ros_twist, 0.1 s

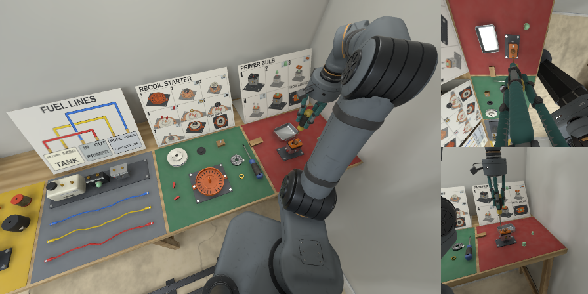R 548 35 241, 0 0 -100, -11 -99 0, 31. Camera 5 192 772, 51 18 -84, 33 -94 0

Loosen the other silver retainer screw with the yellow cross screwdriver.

twist: {linear: {x: -0.004, y: 0.004, z: 0.000}, angular: {x: 0.00, y: -0.01, z: 2.22}}
gripper: {position: 0.015}
